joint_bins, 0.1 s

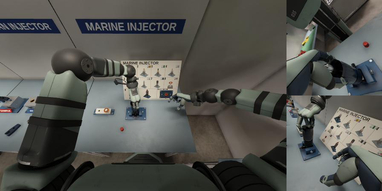R joints 132 62 22 118 8 -19 -53, 425 -181 158, -29 49 -82, 86 51 0, 36, tips 12 6 104, 13 72 106, 5 37 62, -8 34 55. L joints 120 -5 14 79 -30 -71 -121, 439 55 148, 0 0 -100, 94 34 0, 44, tips 15 -10 105, 20 -66 105, 5 -67 105, -8 -36 47. Torso joints 774. Base. Head 0 54. Camera 127 -1 677, 58 0 -82, 0 -100 0

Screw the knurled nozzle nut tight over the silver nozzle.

128 128 128 128 128 128 128 114 128 128 128 128 128 128 128 128 128 128 128 128 127 119 122 122 121 119 116 92 127 128 128 128 128 128 128 128 128 128 128 128 128 128 128 128 128 128
